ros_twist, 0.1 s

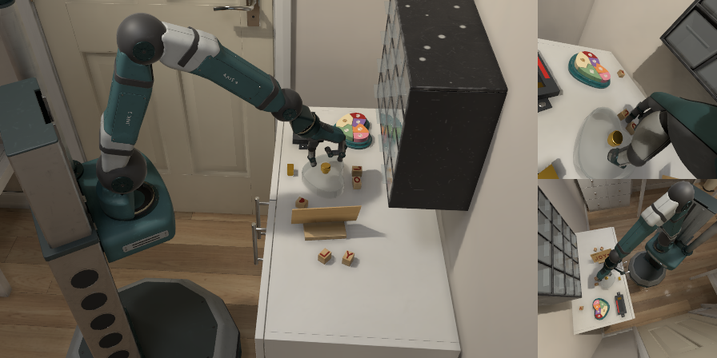R 553 -110 869, 0 -1 -100, 97 -23 0, 36, tips 15 12 124, 15 82 125, 6 44 74. Base. Camera -44 -1013 1855, 31 65 -70, 89 -45 -2

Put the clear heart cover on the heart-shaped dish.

twist: {linear: {x: 0.000, y: 0.000, z: -0.061}, angular: {x: 0.00, y: 0.00, z: 0.00}}
gripper: {position: 0.030}
thumb: {thumb_x: 0.000, thumb_y: 0.000, thumb_z: 0.000}
index: {index_x: 0.000, index_y: 0.000, index_z: 0.000}
middle: {middle_x: 0.000, middle_y: 0.000, middle_z: 0.000}
cmd_vel: {linear: {x: 0.000, y: 0.000}, angular: {z: 0.00}}
